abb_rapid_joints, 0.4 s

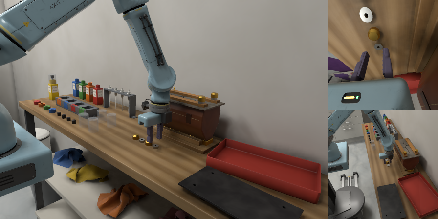R joints 14 45 -7 111 6 29 52, 512 -159 40, 0 1 -100, 100 -1 0, 34. Torso joints 540. Base. Camera -27 -654 350, 72 63 -28, 67 -74 5
MoveAbsJ [14.4,45.0,-7.1,111.3,5.8,28.6,51.8], vmax, fine, tool0;
g_MoveTo 33.8;
Set_torso [540.2];
Set_base [0.0,0.0,0.0];

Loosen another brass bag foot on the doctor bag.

MoveAbsJ [11.5,34.6,-11.1,110.2,0.5,42.3,55.1], vmax, fine, tool0;
Set_base [0.0,-0.1,0.0];
